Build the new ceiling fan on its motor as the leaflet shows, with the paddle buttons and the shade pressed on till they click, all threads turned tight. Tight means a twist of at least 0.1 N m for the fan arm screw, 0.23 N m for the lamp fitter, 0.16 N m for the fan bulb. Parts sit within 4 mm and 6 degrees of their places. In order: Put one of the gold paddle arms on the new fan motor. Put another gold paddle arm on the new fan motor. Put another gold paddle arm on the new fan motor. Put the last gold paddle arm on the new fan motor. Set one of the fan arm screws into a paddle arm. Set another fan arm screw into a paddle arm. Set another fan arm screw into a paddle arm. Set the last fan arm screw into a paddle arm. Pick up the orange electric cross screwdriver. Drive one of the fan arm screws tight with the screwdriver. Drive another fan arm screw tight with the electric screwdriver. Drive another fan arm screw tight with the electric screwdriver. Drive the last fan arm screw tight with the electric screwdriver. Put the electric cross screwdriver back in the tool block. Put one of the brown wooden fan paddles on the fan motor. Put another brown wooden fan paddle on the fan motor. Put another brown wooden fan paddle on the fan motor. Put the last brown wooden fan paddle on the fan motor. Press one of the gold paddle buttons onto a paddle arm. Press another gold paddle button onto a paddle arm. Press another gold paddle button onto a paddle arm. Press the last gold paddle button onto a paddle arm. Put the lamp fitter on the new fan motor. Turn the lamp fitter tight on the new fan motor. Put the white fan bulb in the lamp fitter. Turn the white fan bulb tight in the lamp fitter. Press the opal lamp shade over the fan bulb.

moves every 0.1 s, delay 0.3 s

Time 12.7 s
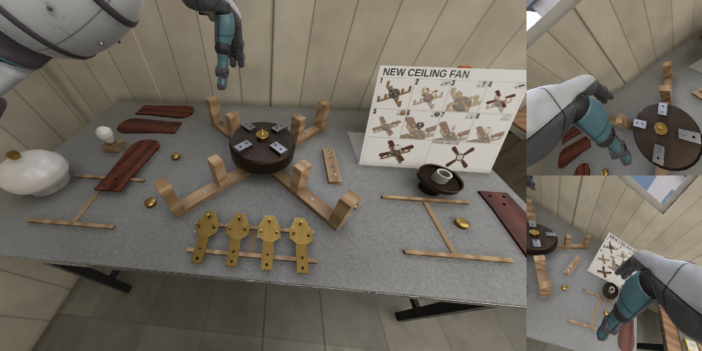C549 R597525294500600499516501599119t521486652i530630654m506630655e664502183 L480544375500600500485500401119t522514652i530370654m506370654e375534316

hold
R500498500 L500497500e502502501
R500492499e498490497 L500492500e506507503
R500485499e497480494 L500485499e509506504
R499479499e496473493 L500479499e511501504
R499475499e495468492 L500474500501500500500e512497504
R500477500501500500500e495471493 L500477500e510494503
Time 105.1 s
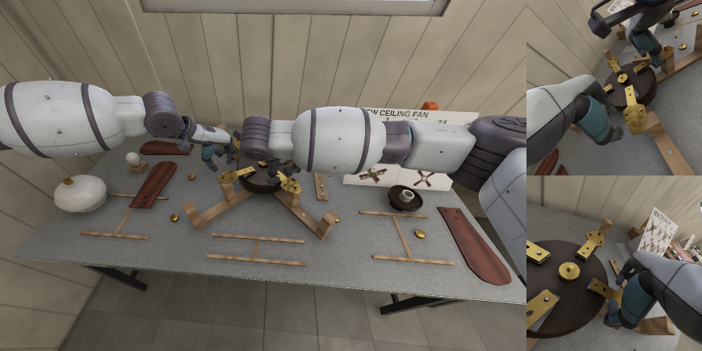C549 R519622356504600495579500561023t524528634i525588635m509554592e604555311 L464616367500600500424500435020t522470653i523414655m508446593e349537292

R535463490501467502500e563471455
R537463490501465502500e566475445
R536463490501465503500e563481438
R534464491501467503500e558486435
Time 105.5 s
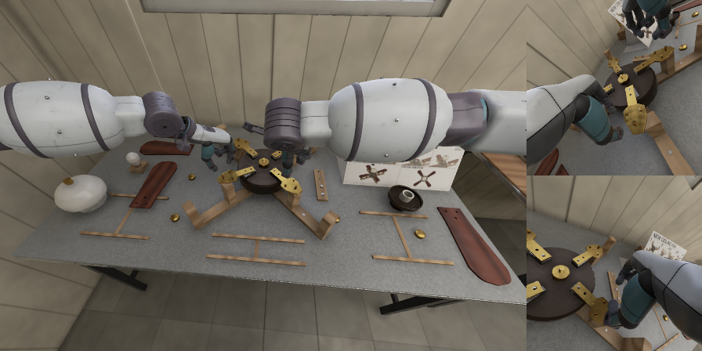C549 R528607353505600498555499584023t524528633i525588635m509554592e618537305 L464617367500600500424500435020t522470653i523414655m508446593e349537292

R532467492501469503500e548489437
R525474493500475503500e535493449
R518482496500483502500e521498466
R509492499i500499500
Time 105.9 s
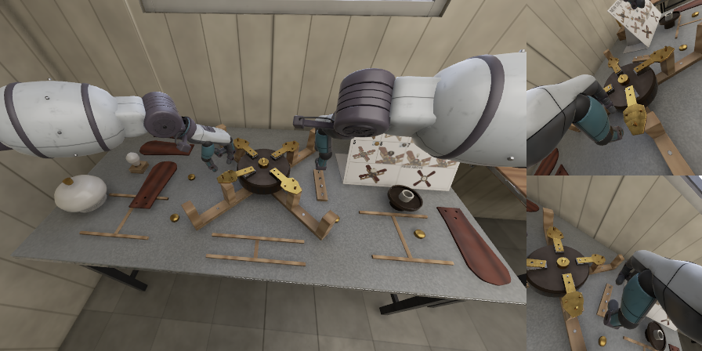C549 R542592350503600500508499600023t524528633i525588635m509554592e643528281 L464617367500600500424500435020t522470653i523414655m508446593e349537292

R503497501500498501500
hold
hold
hold
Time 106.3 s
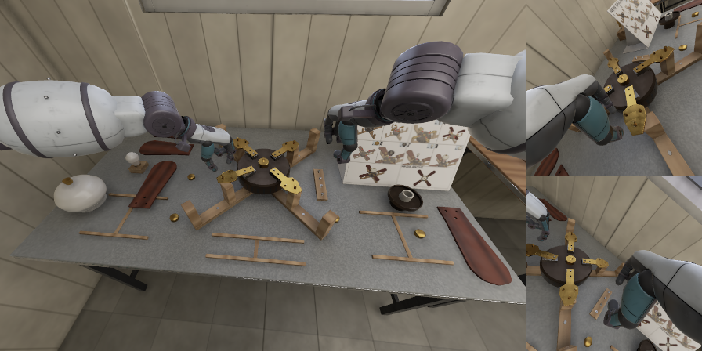C549 R548585348500600501487499599022t524528633i525588635m509554592e654526265 L463616367500600500424500435020t522470653i523414655m508446593e348537292

hold
L500509499
L500516498
L501514497
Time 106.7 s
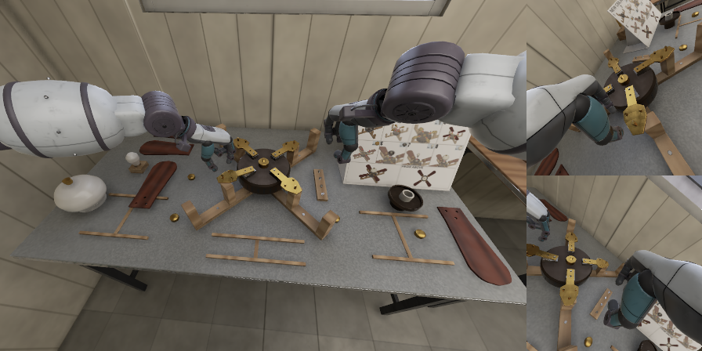C549 R548585348500600501487499599022t524528633i525587635m509554592e654526265 L464616367500600500424500435020t522470653i523414655m508446593e349537292

L502507497
L503503496
L504501496
L504500496
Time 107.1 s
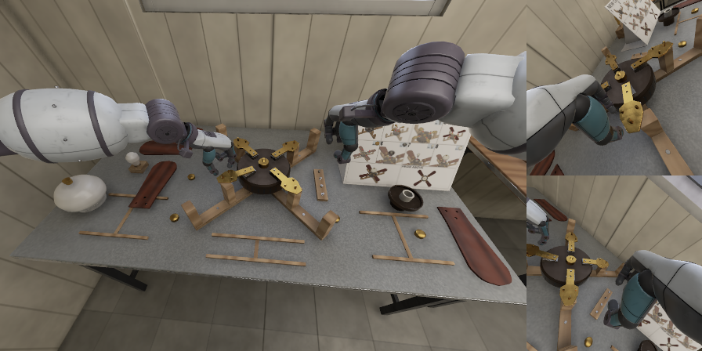C549 R548585348500600501487499599022t524528633i525587635m509554592e654526265 L464621366500600500424500435020t522470653i523414655m508446593e349538292

L503500495
L503500495
L504500496
L504500496
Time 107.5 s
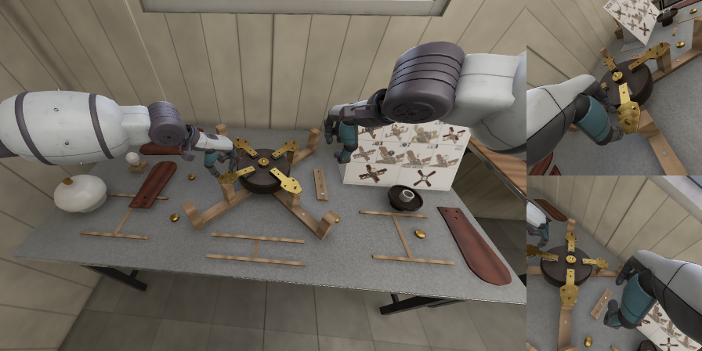C549 R548585348500600501487499599022t524528633i525587635m509554592e654526265 L465621364500600500424500435020t522470653i523414655m508446593e349539292

L504500496
L504500496
L504499496
L503499496
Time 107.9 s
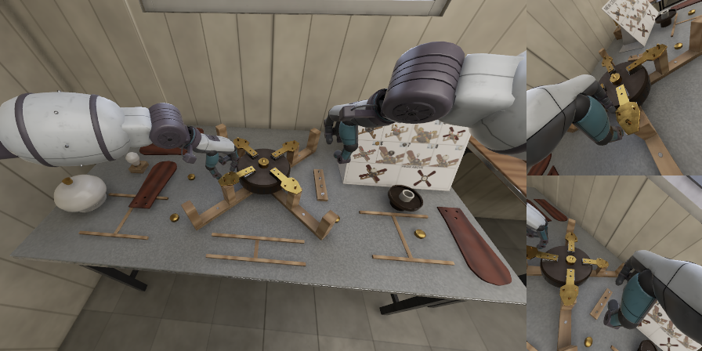C549 R548585348500600501487499599022t524528633i525587635m509554592e654526265 L467621362500600500424500435020t522470653i523414655m508446593e349539292

L503500496e501498501
Le501497501
hold
L497501503
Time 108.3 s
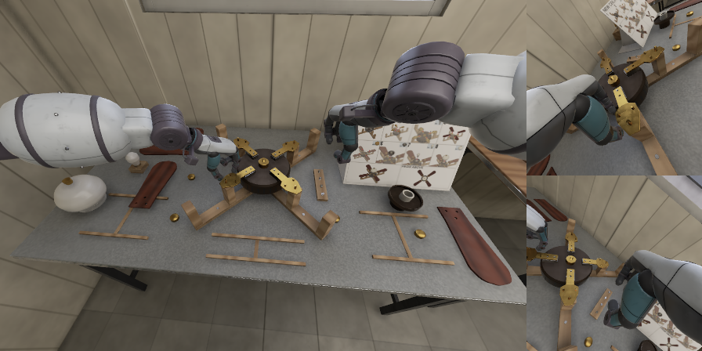C549 R548585348500600501487499599022t524528633i525587635m509554592e654526265 L468621360500600500424500435020t522470653i523414655m508446593e349539293

L494500507
L493500509
L493499509
L493494508
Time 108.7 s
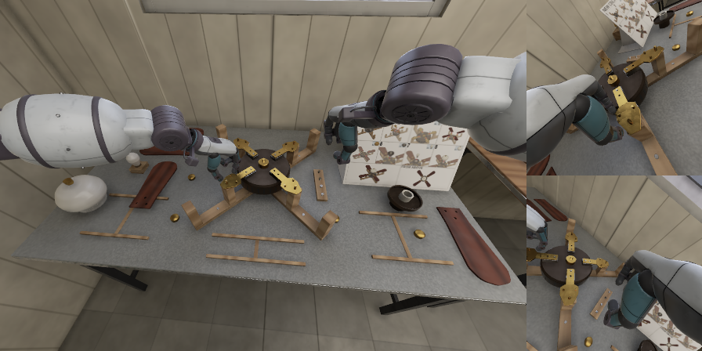C549 R548586348500600501487499599022t524528633i525587635m509554592e654526265 L468622361500600500424500435020t522470653i523414655m508446593e350539293

L494487507
L495485505
L496486504
L498491503
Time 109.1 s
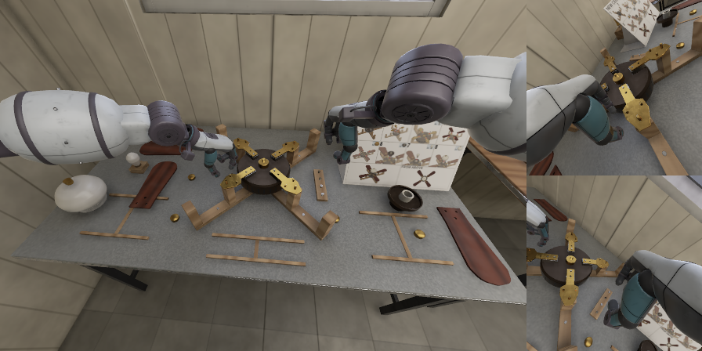C549 R548585348500600501487499599022t524528633i525587635m509554592e654526265 L465620365500600500424500435020t522470653i523414655m508446593e349539292

hold
L500500500
hold
L501498500
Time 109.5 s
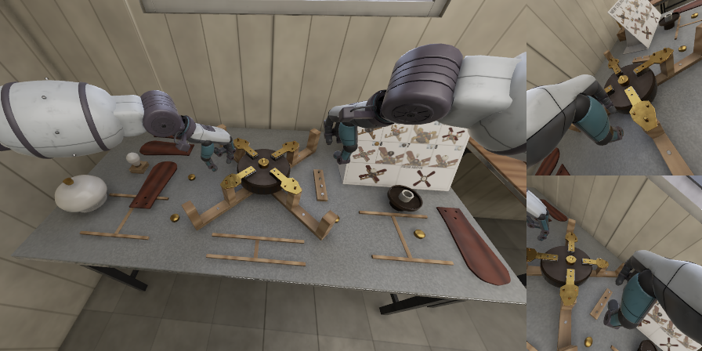C549 R548585348500600501487499599022t524528633i525587635m509554592e654526265 L464615366500600500424500435020t522470653i523414655m508446593e348537291

L504489501
L511481503500502500500e506491508
L529484508500505499500e518489523
L547492513500507499500
L553497516500507500500
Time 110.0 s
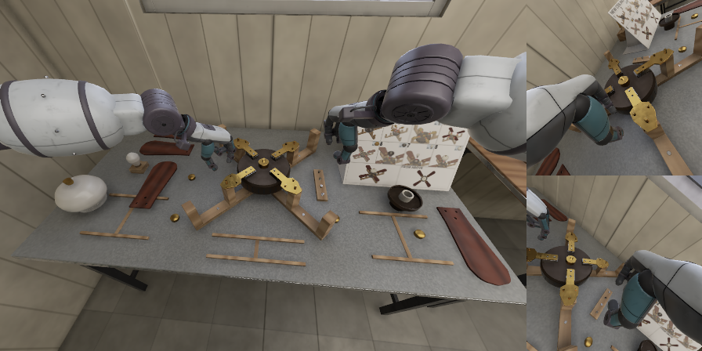C549 R548585348500600501487499599022t524528633i525587635m509554592e654526265 L464614366500600500424500435020t522470653i523414655m508446593e349537292

L549498515501507499500
L536498510501505499500
L523498506501503499500e518498516
L511499503501502499500
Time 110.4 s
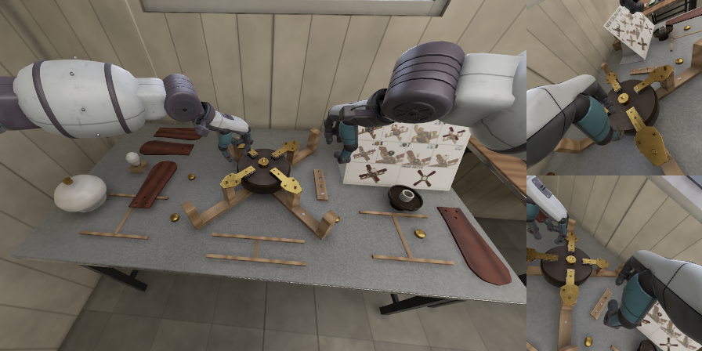C549 R548585348500600501487499599022t524528633i525587635m509554592e654526265 L481608371500600500419501442020t522470653i523414655m508446593e359533305

hold
hold
hold
Li500499500
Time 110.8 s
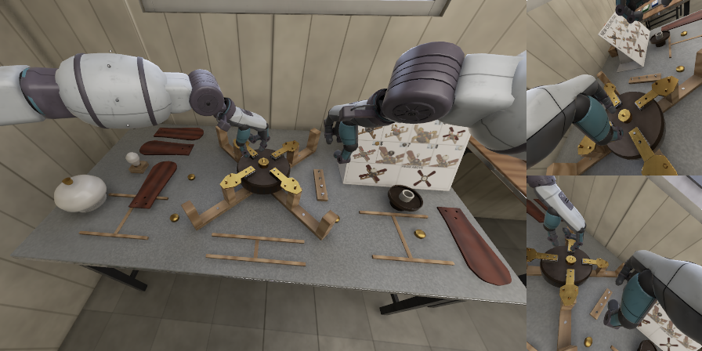C549 R548585348500600501487499599022t524528633i525587635m509554592e654526265 L492608375501600501415502447020t522470653i523414655m508446593e368533313

Lt499504501i499493501
Lt499517502i498480502
Lt500531501i499471501
Lt501533499i500467497
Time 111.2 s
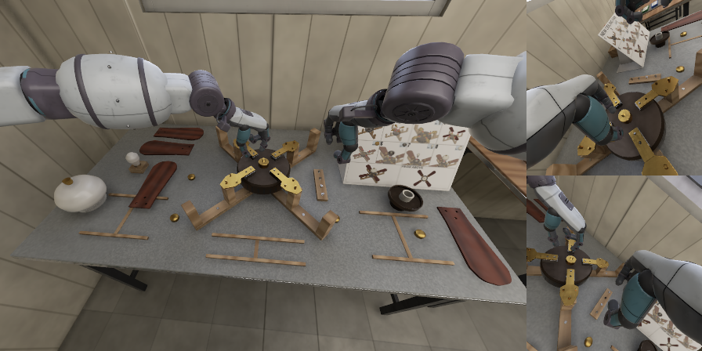C549 R548585348500600501487499599022t524528633i525587635m509554592e654526265 L492608375502600501415502447021t522471653i523413655m508446593e368533312

Lt501526497i501477496
Lt500514497
hold
hold
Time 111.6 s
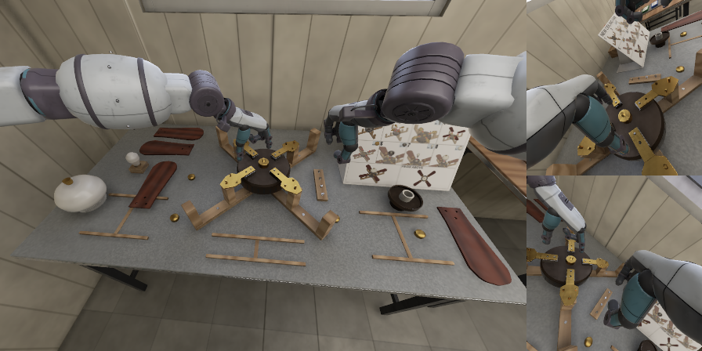C549 R548585348500600501487499599022t524528633i525587635m509554592e654526265 L492608375502600501415502447073t522504654i521377655m508446593e368533312

L505500501t500497501i500502501
L511501503500501500500t500494501i500505501
L514501504500502500500t500491501i500508502
L514501505500502500500t500490500i500509501
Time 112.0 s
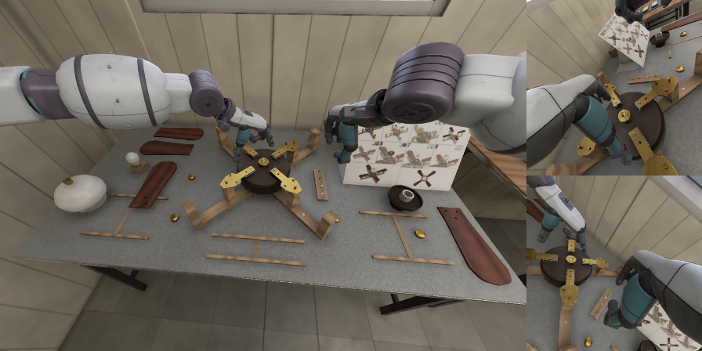C549 R548585348500600501487499599022t524528633i525587635m509554592e654526265 L493608375502600501415502447085t521513652i522371653m508446593e368533312

L518501506500503499500t500490500i500509500
L522501506501504499500t500490500i500510500
L525501507501504500500t500489500i500509500e521499515
L526501508500503500500t500490499i500510500e522498515
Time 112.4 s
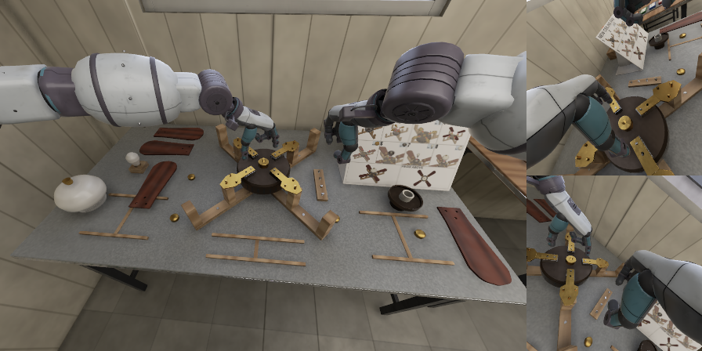C549 R548585348500600501487499599022t524528633i525587635m509554592e654526265 L498609376502600501414502449068t522502653i522381655m508446593e372534316

L527501508500504499500t500490493i499510494e524500515
L528501508501504499500t502489485i501511488
L528501508501504499500t502491483i502509484
L527502508501504499500t502494488i503508487
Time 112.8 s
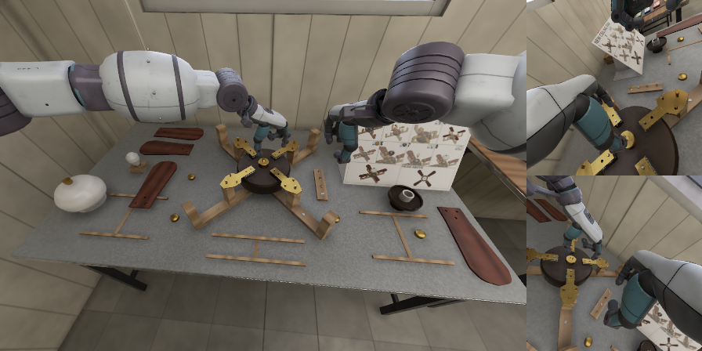C549 R548585348500600501487499599022t524528633i525587635m509554592e654526265 L509609380503600501411503454048t522488653i522395654m508446593e381534322

L527502508501504499500t500494494i502508493
L528502508500504499500t500492498i502509498e525502512
L528502508500504499500t500491499i501510500
L527502508501504499500i500505500
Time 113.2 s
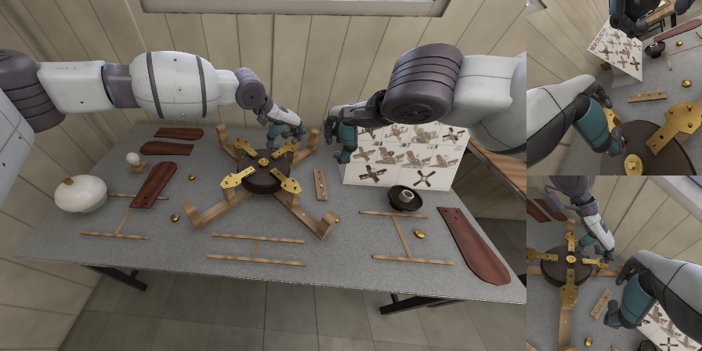C549 R548585348500600501487499599022t524528633i525587635m509554592e654526265 L521610383504600502408504460029t524476635i524408636m508446593e391536328

L527502508501504499500t500495500i500506500
L527502508501504499500t500494500
L527502508501504499500t500502499i500503498m500500499e527503509
L527504507500504499500t501496497i502509496m500500497
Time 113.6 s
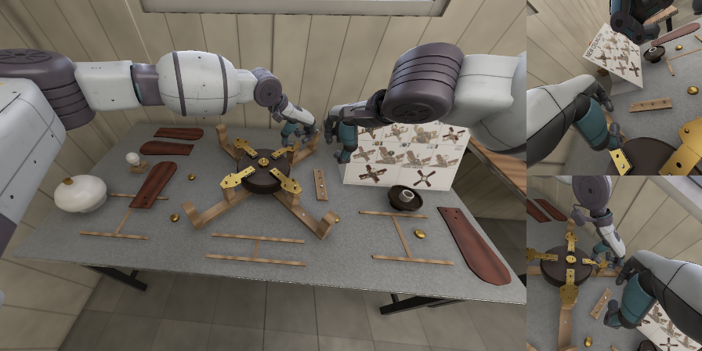C549 R548585348500600501487499599022t524528633i525587635m509554592e654526265 L533611387505600502406505466015t524467633i526418636m508446593e402538333

L525507507500503500500t500501500i500501500m500499500
L523513506501503500500t500498501m500500501
L522514507501503499500t500500501i500499501
L520516506501503499500t500494498i501506498m500500497
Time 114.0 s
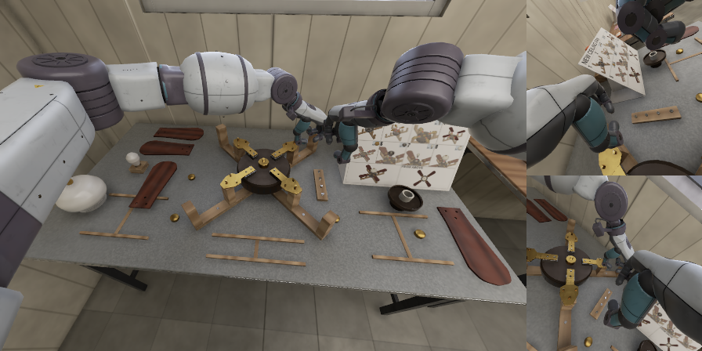C549 R548585348500600501487499599022t524528633i525587635m509554592e654526265 L545612390506600501404506472007t525463632i527426633m508446591e413540337

L513521504t500498500i500499500m500500501e515512502
L507526502m500500501e508512500
L503529501e506515499
L502529501500501499500e505516499
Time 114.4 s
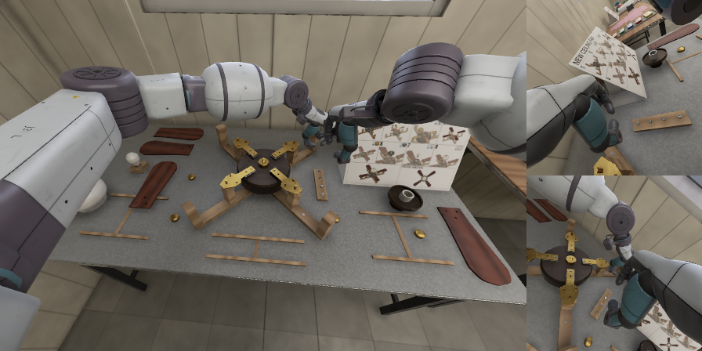C549 R548585348500600501487499599022t524528633i525587635m509554592e654526265 L554619393506600501403506476004t525460632i527427634m508446591e424546339

L501525501e504514499
L500523500500500500500
L500519501
L500521500
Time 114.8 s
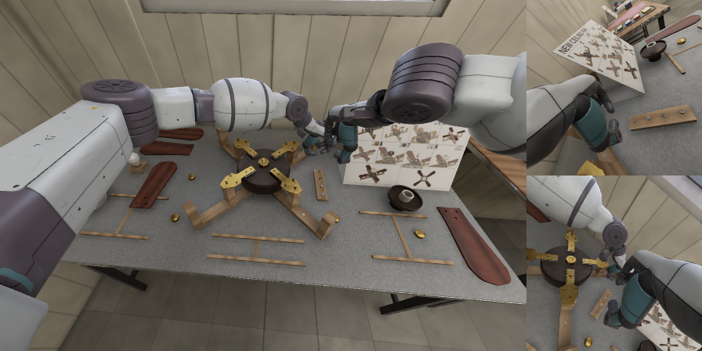C549 R548585348500600501487499599022t524528633i525587635m509554592e654526265 L555631393507600501403507477006t524461633i527423635m508446593e427552339

L500516500
L500511500
L500509500
L500508500
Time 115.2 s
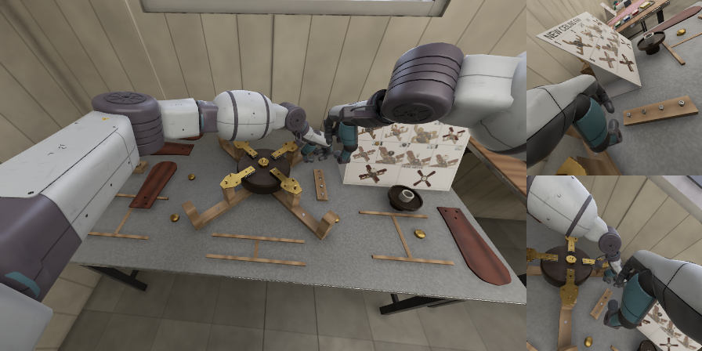C549 R548585348500600501487499599022t524528633i525587635m509554592e654526265 L555640394507600501403507477007t524461633i527423635m508446593e429558339

L500504500
hold
hold
hold
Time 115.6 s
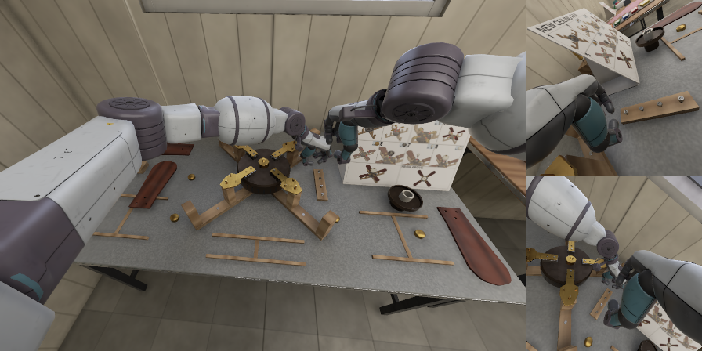C549 R548585348500600501487499599022t524528633i525587635m509554592e654526265 L555643393507600501403507477007t524461633i527423635m508446593e429561338

hold
L507505493
L513509487
L513514486e509501501
L508515491
L504513495
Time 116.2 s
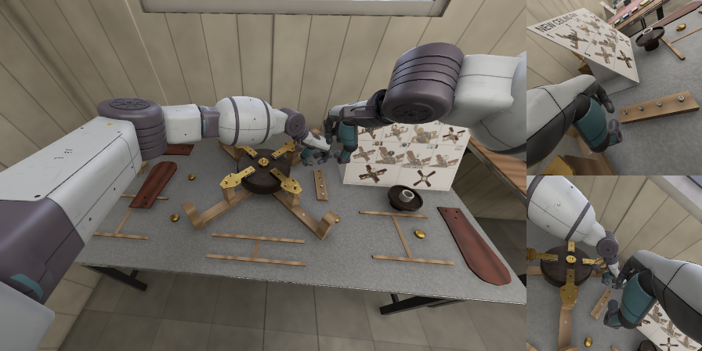C549 R548585348500600501487499599022t524528633i525587635m509554592e654526265 L556644393507600502403507476007t524461633i527423635m508446593e430561338

L500510499
hold
L500502500
hold
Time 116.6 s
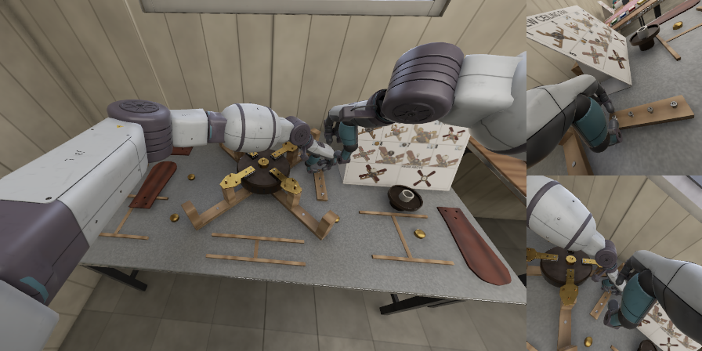C549 R548585348500600501487499599022t524528633i525587635m509554592e654526265 L560650388507600501403507477007t524461633i527423635m508446593e433562338

hold
Lt500498501i500501501
Lt500495501i500504501
Lt500495500i500505500
Lt500496500i501506500
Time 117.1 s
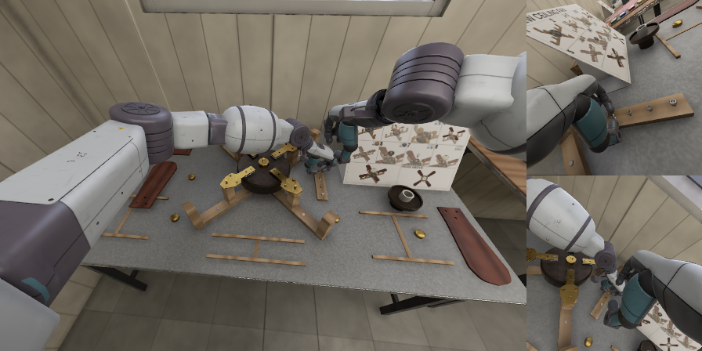C549 R548585348500600501487499599022t524528633i525587635m509554592e654526265 L560651388507600502403507477007t524461633i527423635m508446593e433563338

Lt500497500i501505500
Lt500502500i500501500
L499500500t500501499i500501499m500500498
L499493500t500499499i500502499m500500497
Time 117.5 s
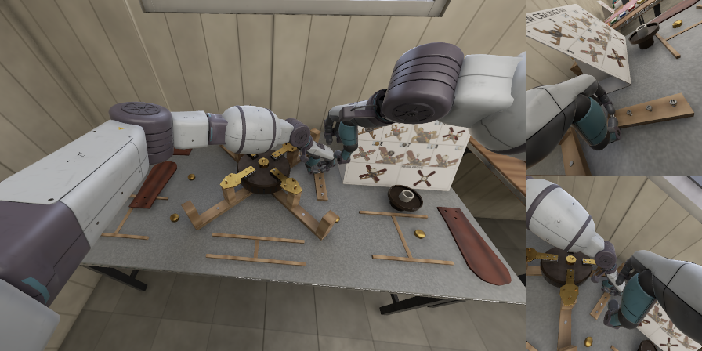C549 R548585348500600501487499599022t524528633i525587635m509554592e654526265 L560651388507600502403507477000t524456633i527428636m508446593e433563338

L498482500m500500497
L493467500500499500500m500500498e488478503
L486458500m500500498e481472502
L476453502500498500500e472470500
